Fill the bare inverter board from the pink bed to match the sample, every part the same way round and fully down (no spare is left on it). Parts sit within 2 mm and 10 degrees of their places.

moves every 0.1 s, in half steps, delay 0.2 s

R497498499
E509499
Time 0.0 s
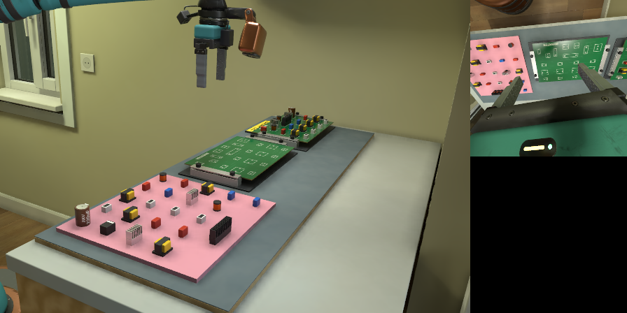C519 R488543506500600500532500595110

E532496
E566493
E600489
E625487
E638485
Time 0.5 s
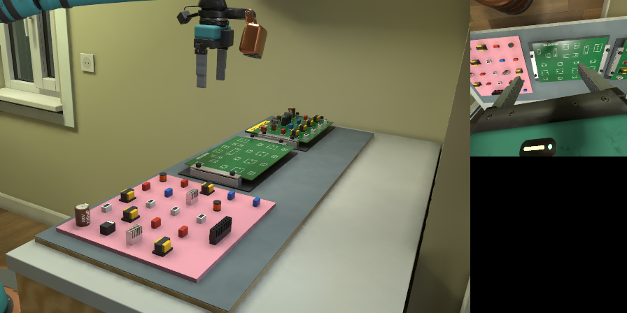C519 R488543506500600500532500595110

E636485
E619487
E588490
E552495
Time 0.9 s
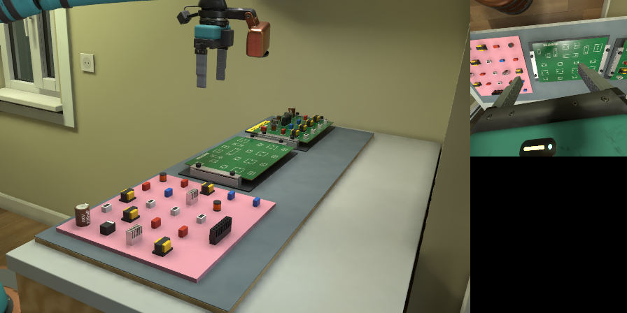C519 R488543506500600500531500595110

hold
hold
hold
hold
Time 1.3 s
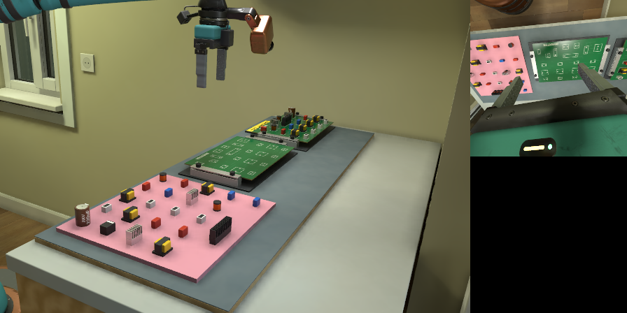C519 R488543506500600500531500595110

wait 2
E496503
E476517
E445541
E411566
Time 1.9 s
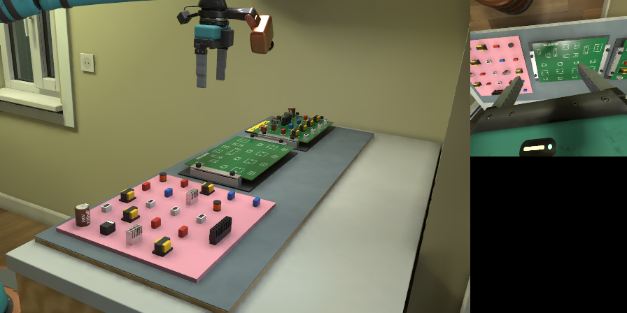C519 R488543506500600500532500595110

E388583
E383586
E399575
E432551
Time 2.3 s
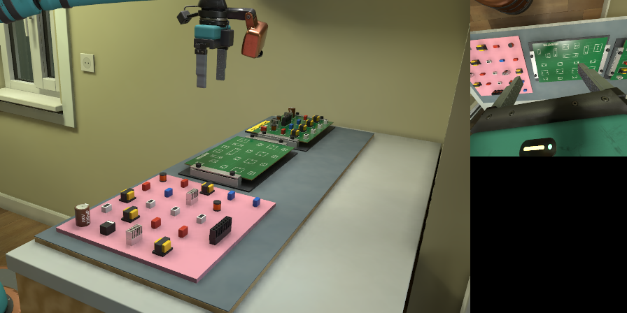C519 R488543506500600500532500595110

hold
hold
hold
hold
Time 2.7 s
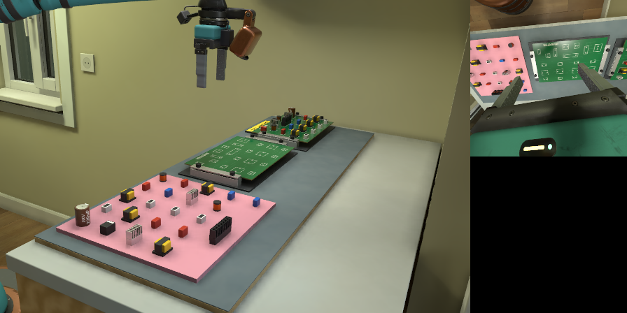C519 R488543506500600500532500595110

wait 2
R496496495500500500460
R496496487500500500460
R491496467500502500460
R488498445500504500460
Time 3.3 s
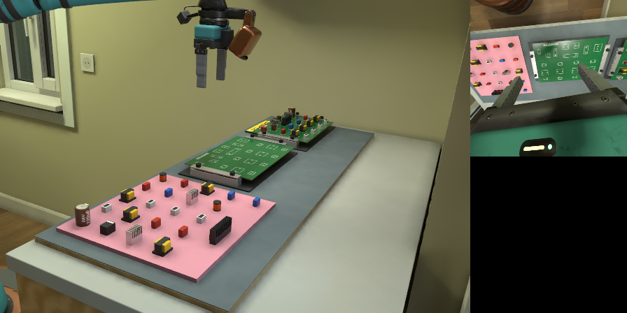C519 R488543505500600500532500595104

R483502417500506500463
R479508395500506500500
R477524381500508500500
R476538375499508498500
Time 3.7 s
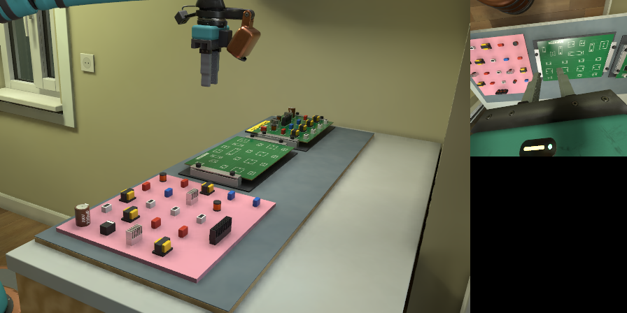C519 R487543497500600500534500594027

R476554372499508498500
R474560371499508498500
R474566370500508500500
R475568370498508501500
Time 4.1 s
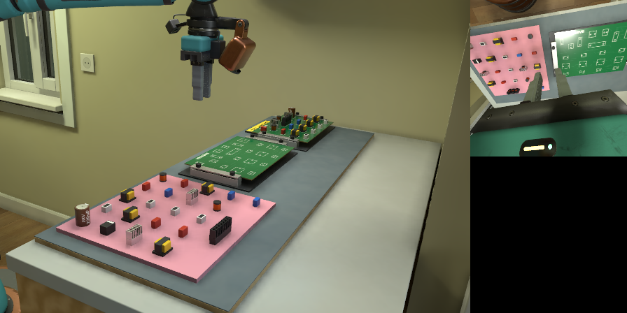C519 R484548480500600500537500593027

R476568371498508501500
R475568373497508499500
R476568379497508499500
R479568388
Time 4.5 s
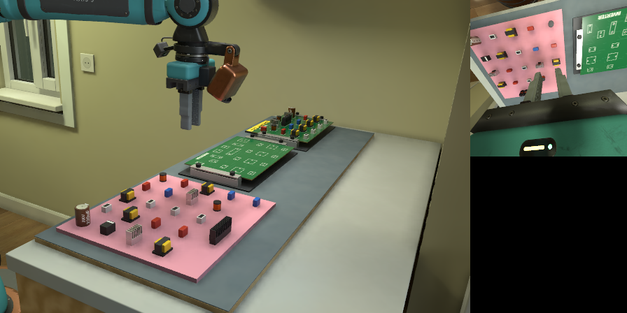C519 R480559460500600501541499591027

R483570413498504501500
R487570437500504500500
R491568464
R494568483
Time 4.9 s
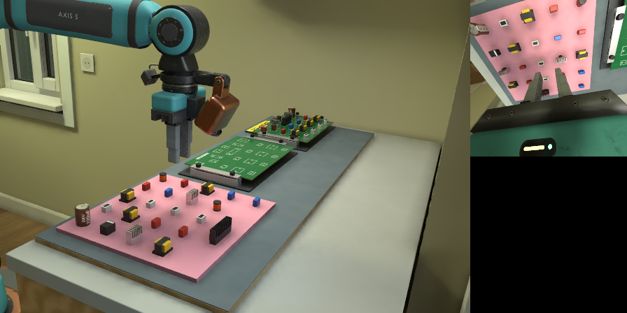C519 R477570442500600501544500590027

R497564495
R499562498
R498546501
R498532501
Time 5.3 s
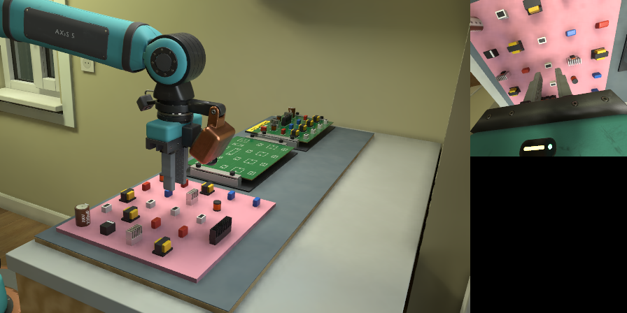C519 R476582437500600501545499589027

R498516501
hold
hold
hold
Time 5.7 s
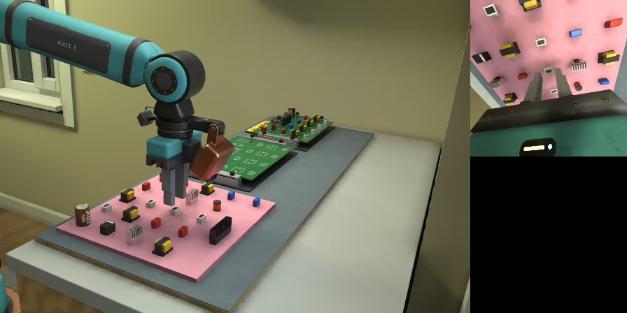C519 R476587437500600501545500589027

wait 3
R496496502
hold
hold
R496502502
R498510501
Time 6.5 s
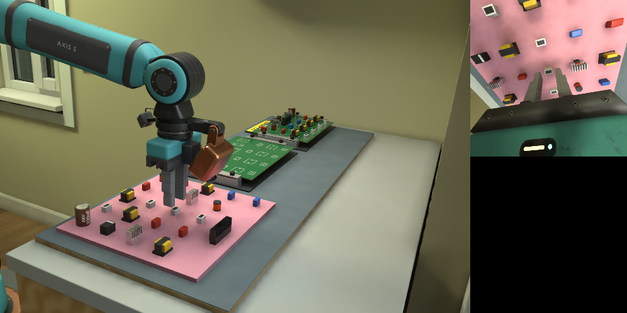C519 R476588437500600501545500589027

R498518501
R498522501
R498522501
R498518501
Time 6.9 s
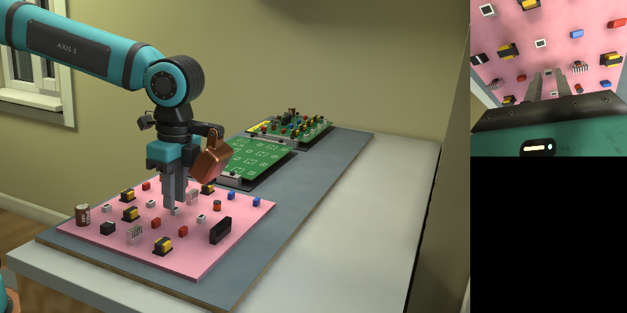C519 R476590437500600501545500589027

R498512501
hold
hold
hold
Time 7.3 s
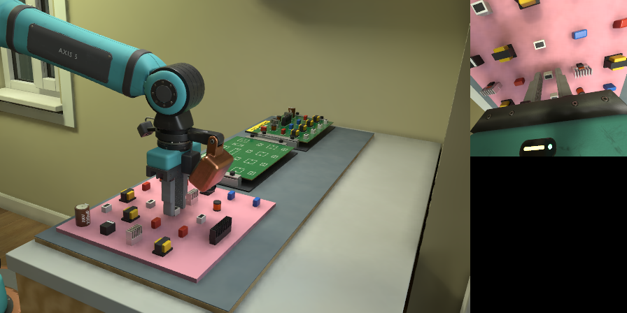C519 R476593437500600501545500589027

hold
R497498499500500500473
hold
hold
R498498501
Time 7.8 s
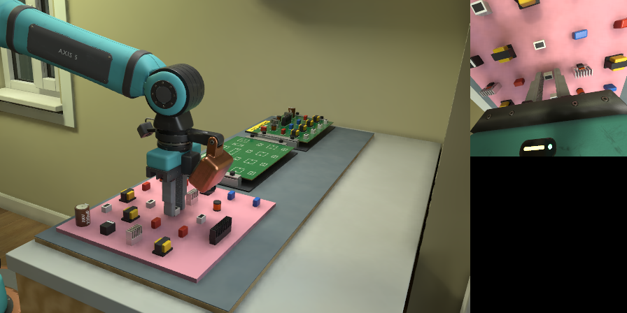C519 R476593437500600501545500589016

R498492501
R498484501
R500466504
R505448509
R516440528
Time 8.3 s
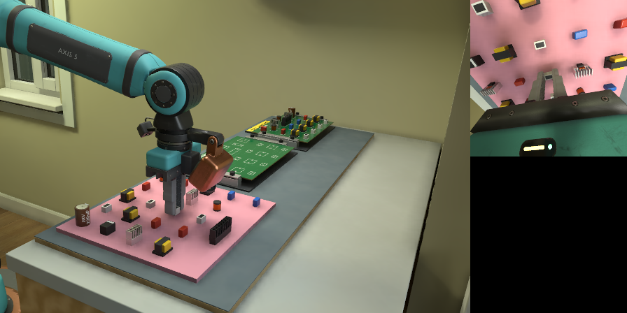C519 R476592437500600501545500589016

R531448552
R550464580
R563480602
R572490616
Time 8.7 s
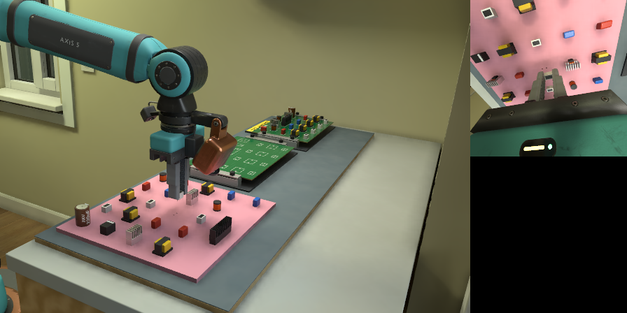C519 R478584441500600500545500589016

R576494623
R577498625
R578498626
R578498626
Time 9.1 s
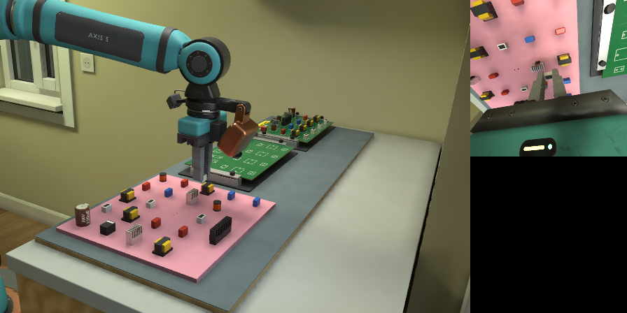C519 R489582457500600500545500589016

R578498626
R579498624
R579498624
R579498624
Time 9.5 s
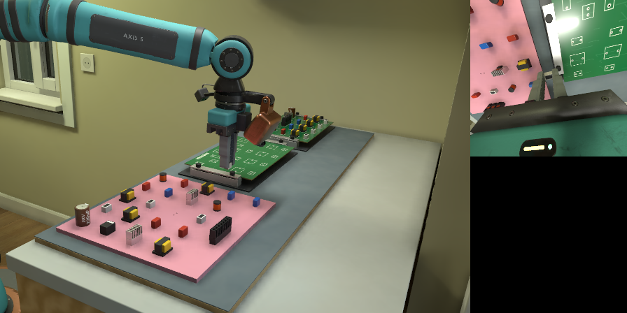C519 R501582477500600500545500589016

R577498625
R577498625
R577498625
R579498624
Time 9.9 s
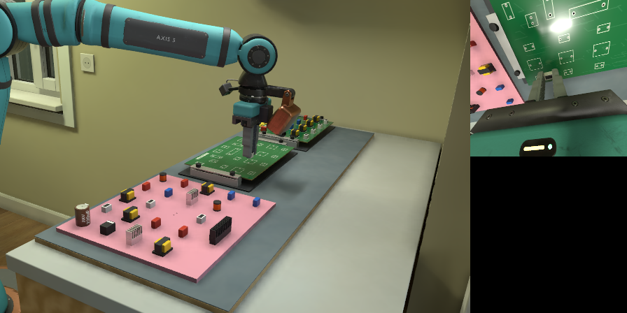C519 R514582496500600500545500589016

R579498624
R573500618
R565506606
R552510584
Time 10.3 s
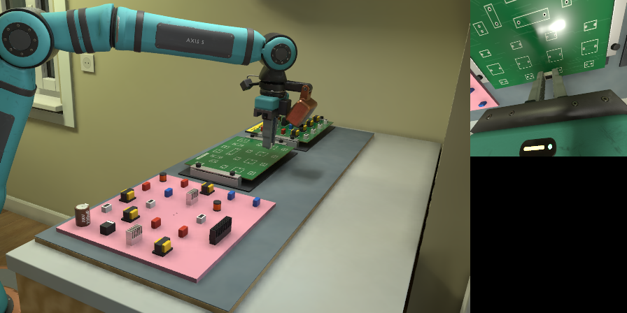C519 R527582516500600500545500589016

R533510557
R519508533
hold
hold
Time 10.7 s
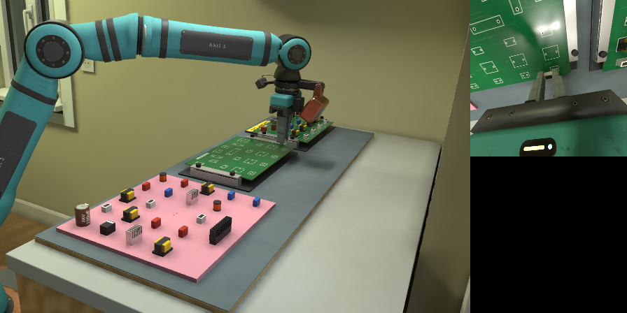C519 R537584531500600500545500589016

hold
hold
hold
hold
hold
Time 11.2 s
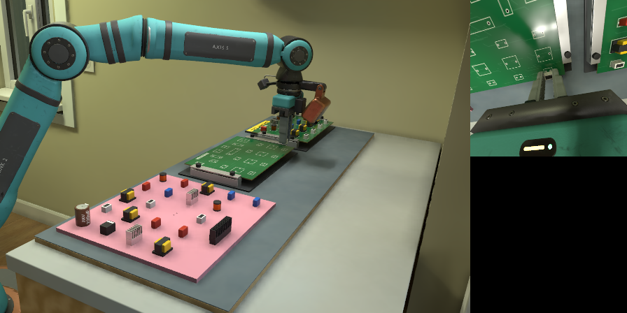C519 R537585533500600500545500589016

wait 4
R496496497
hold
hold
R498498496
R498502496
R498506496
R496510497
R497508499
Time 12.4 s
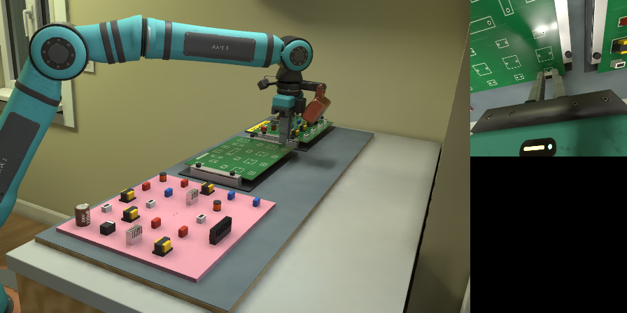C519 R537585532500600500545500589016

R497508499
R497506499
R497506499
R497508499
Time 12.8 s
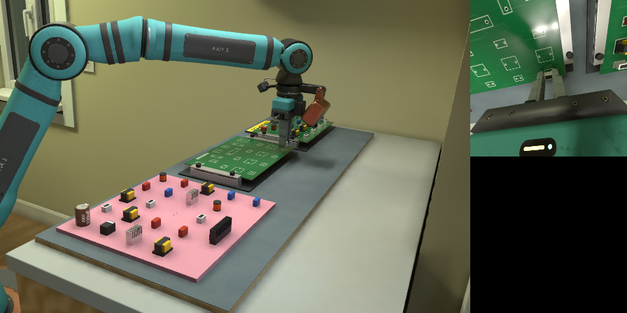C519 R537586532500600501545500589016

R497508499
hold
hold
hold
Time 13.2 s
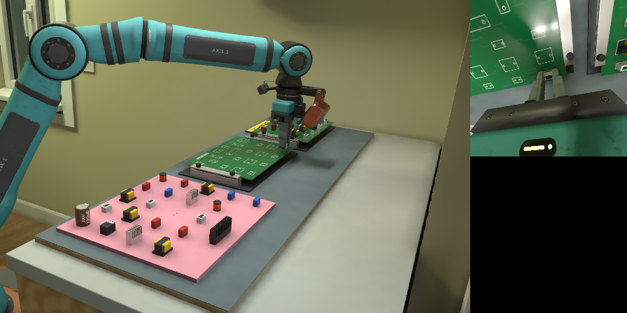C519 R537588532500600501545500589016

hold
R498498496499500498511
hold
hold
R497496499
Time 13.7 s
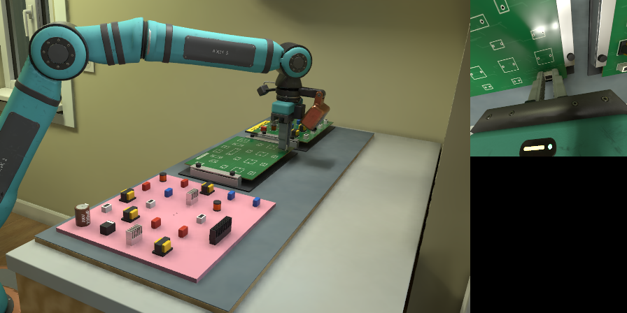C519 R537589532500600500545500589024

R497492499
R497486499
R496476497
R494470496
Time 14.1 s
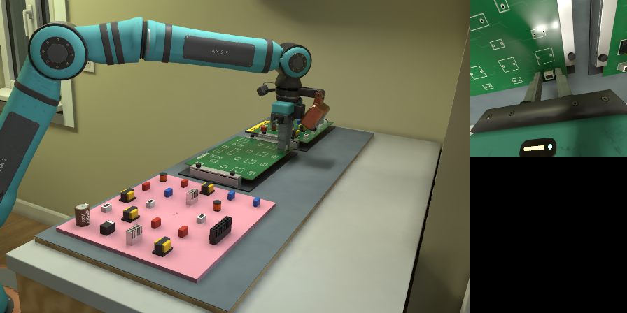C519 R537589532501600500545500589027

R482470482
R465480462
R445488436
R424492413
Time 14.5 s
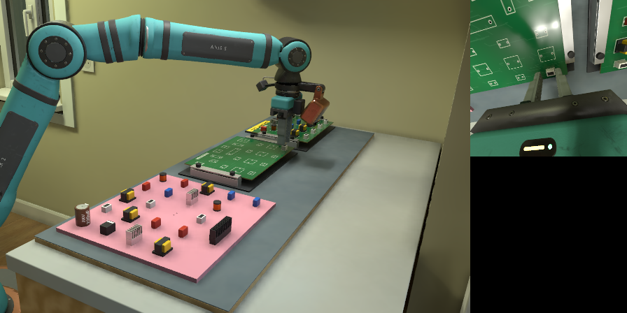C519 R536585530501600500545500589027

R411494395
R403496385
R400496383
R399498381
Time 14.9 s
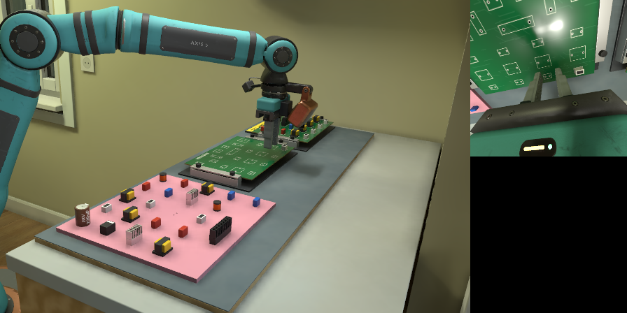C519 R525584518501600500545499589027

R399496381
R399496381
R397496382
R397498382
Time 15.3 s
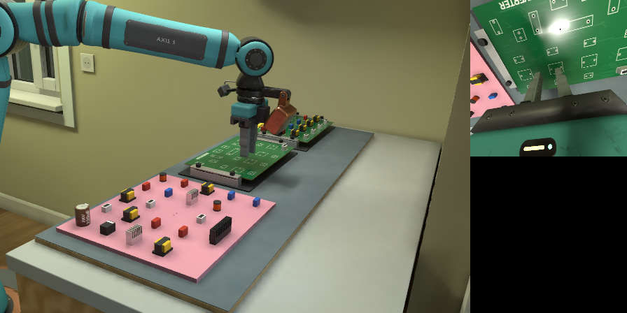C519 R510584499501600501545499589027

R399498381
R400498383
R400498383
R398498384
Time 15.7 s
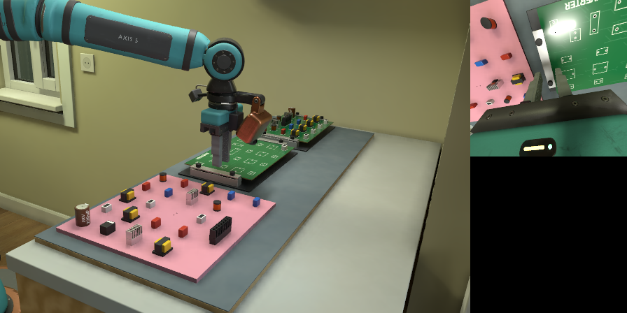C519 R492584478501600501545499589027

R397498382
R399498381
R404502387
R412512397
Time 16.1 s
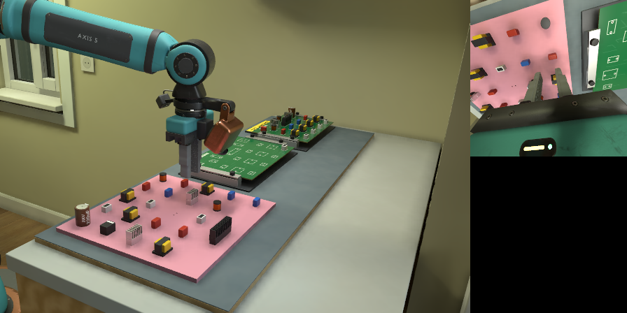C519 R479584462501600501545499589027

R429516417
R450518442
R471512465
hold
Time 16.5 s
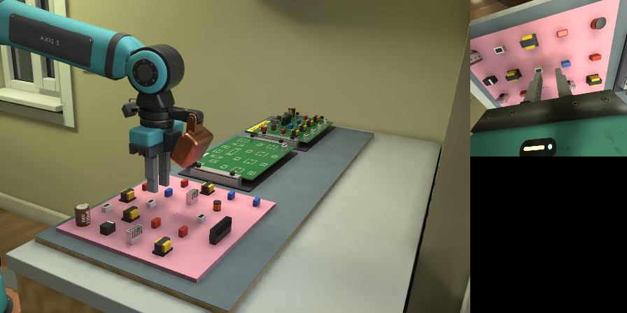C519 R465586446501600501545499589027

hold
R497498499498500501500
hold
hold
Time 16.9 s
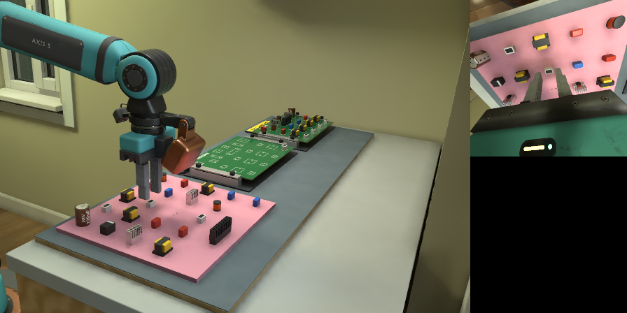C519 R463588444501600500545499589027

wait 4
R499498503
hold
hold
hold
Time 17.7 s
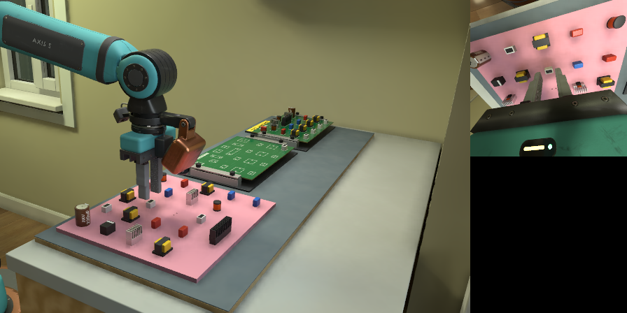C519 R463588444500600500545500589027

hold
R497504499
R497512499
R497520499
R498524501
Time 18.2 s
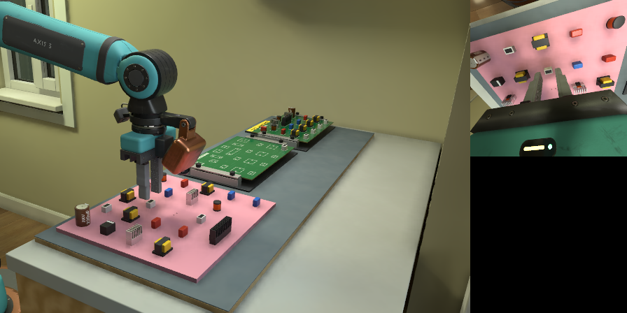C519 R463588444500600500545500589027

R498524501
R498520501
hold
hold
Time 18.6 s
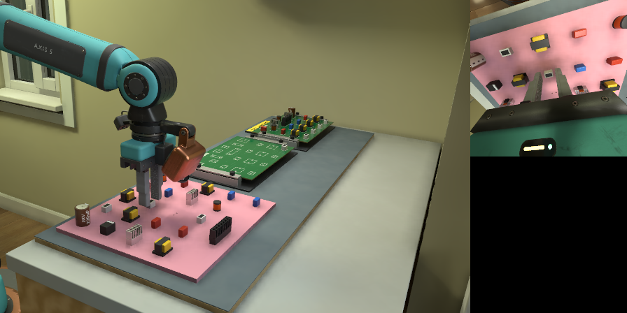C519 R463592444500600500545500589027

hold
hold
R498498501500500500473
hold
hold
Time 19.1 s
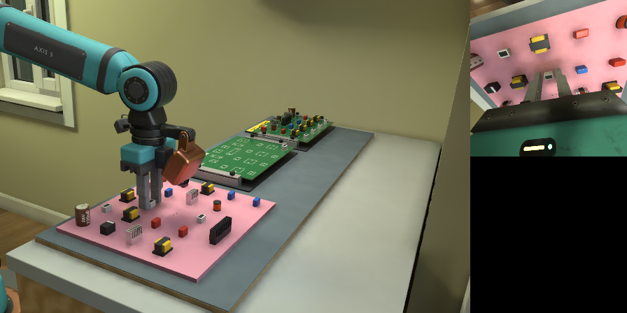C519 R463593444500600500545500589027

hold
R498494501
R498484501
R501468502
R505446504
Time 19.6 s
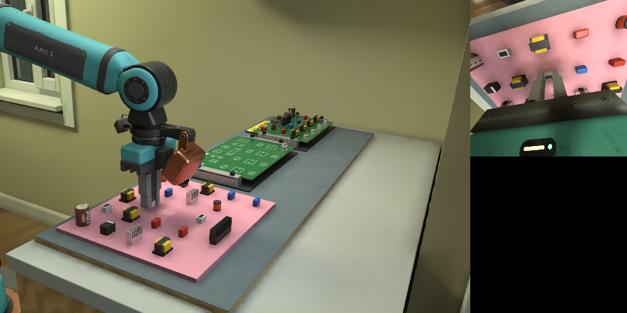C519 R463593444500600500545500589016

R516440519
R533446539
R554462562
R574478584
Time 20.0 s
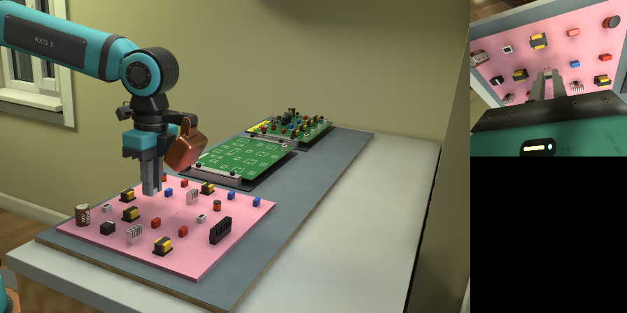C519 R465586445500600500545500589016

R586490598
R594494605
R596498608
R596498608
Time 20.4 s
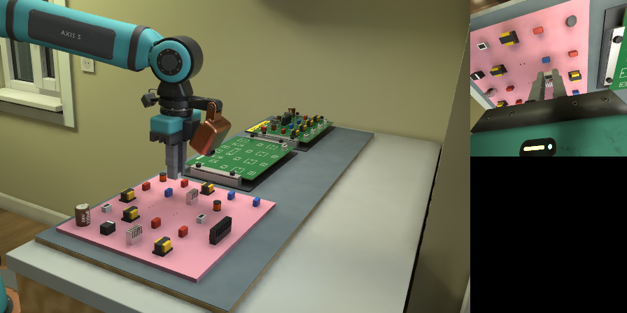C519 R476582458500600499545501589016

R596498608
R596498608
R598498609
R596498610
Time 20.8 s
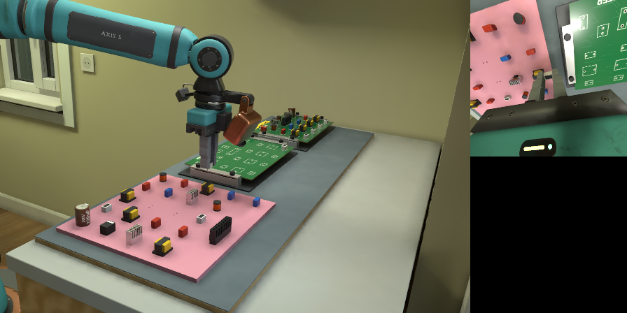C519 R491582474500600499545501589016

R596498608
R596498608
R597498608
R597498608
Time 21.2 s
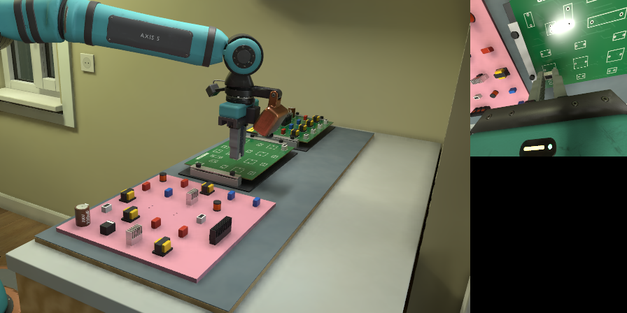C519 R507582492500600499545501589016

R590502602
R580508592
R563512571
R542512548
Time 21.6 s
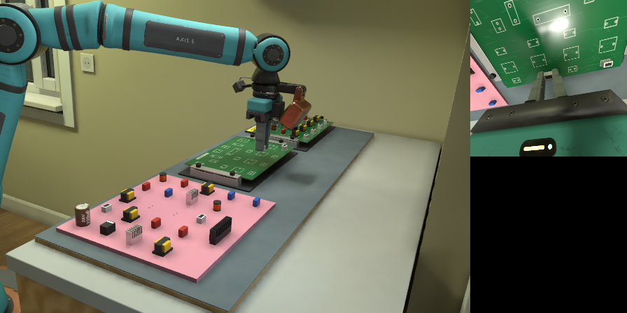C519 R522582508500600499545501589016

R523508527
R509502513
R503498505
hold
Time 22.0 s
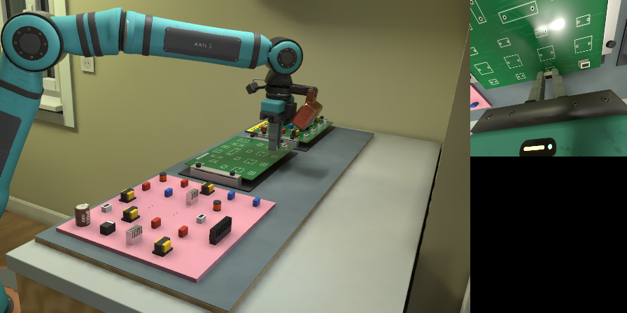C519 R529585516500600500545500589016

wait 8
R496496497
hold
hold
R496500497
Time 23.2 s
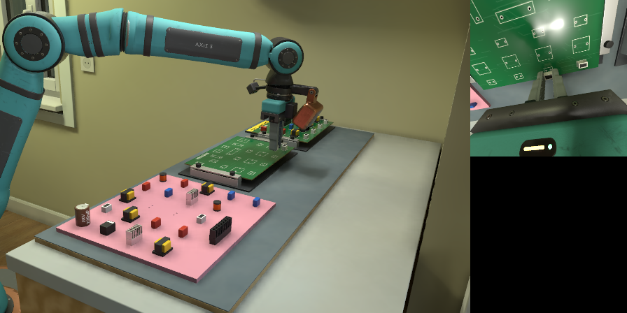C519 R530585517500600500545500589016

R496504497
R496508497
R497510499
R499510498
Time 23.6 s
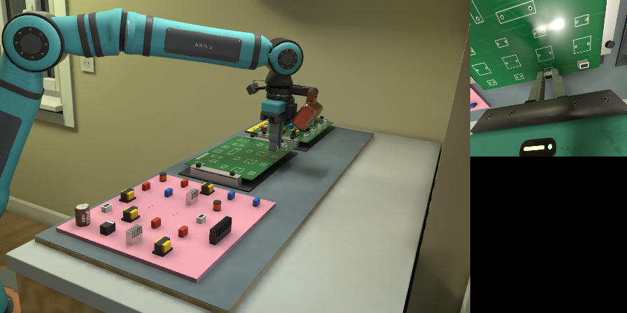C519 R530585516500600500545500589016

R499508498
R497506499
R497506499
R497508499
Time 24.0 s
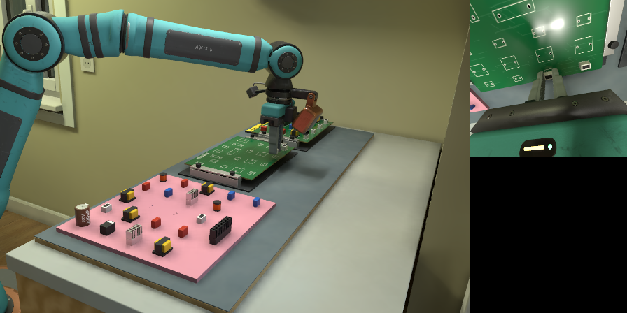C519 R530587516500600500545500589016

R497508499
R497508499
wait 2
R497500499
R497494499
hold
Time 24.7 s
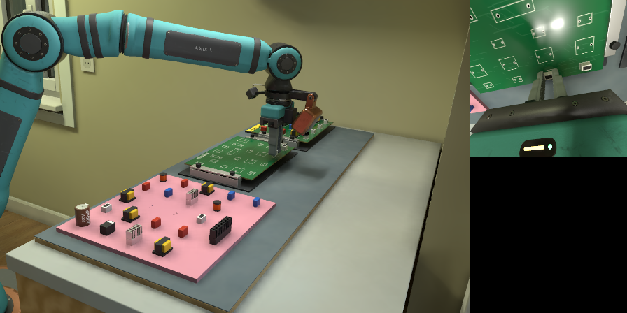C519 R530588516501600500545500589016

hold
R497496499
hold
R497500499
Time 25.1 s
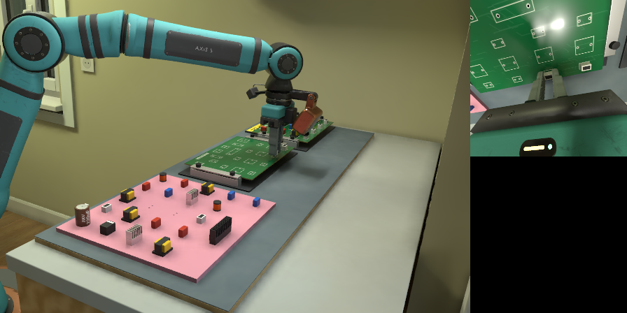C519 R530588516500600500545500589016

R497502499
R497504499
R497506499
hold
